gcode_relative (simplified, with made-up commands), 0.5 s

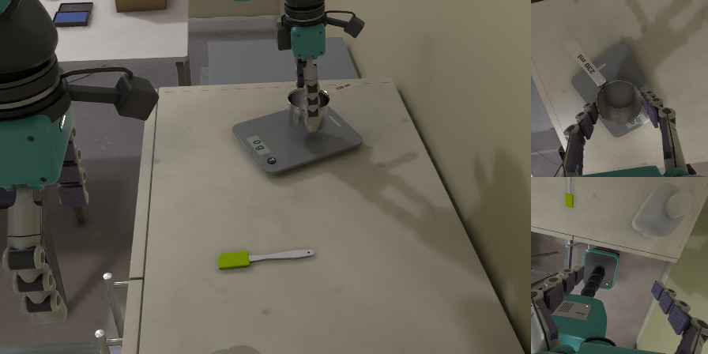R 472 -179 288, 0 0 -100, 0 -100 0, 116. L 767 337 86, 8 -1 -100, 3 -100 1, 69. Camera 606 -535 668, 8 76 -65, 100 -9 1

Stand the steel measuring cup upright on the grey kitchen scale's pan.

T2 G91 G1 X-0.4 Y1.1 Z-2.3 A0.0 B0.0 C0.0 S59.7
